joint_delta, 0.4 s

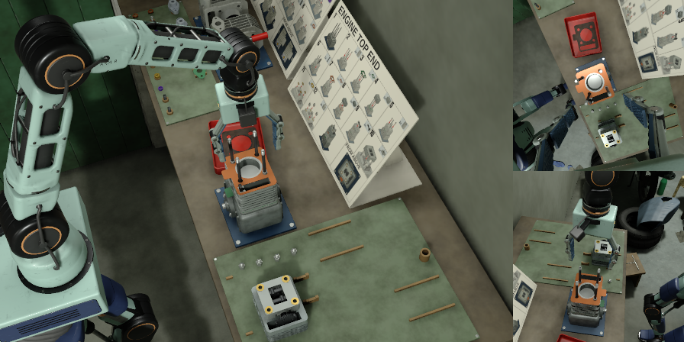R joints -11 18 4 107 -2 54 -69, 469 109 267, 1 0 -100, 99 -10 1, 107. Torso joints 400. Base. Camera 258 -830 1469, 14 58 -80, 95 -31 -7

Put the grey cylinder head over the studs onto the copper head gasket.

R553467429545525491633529 B500500500
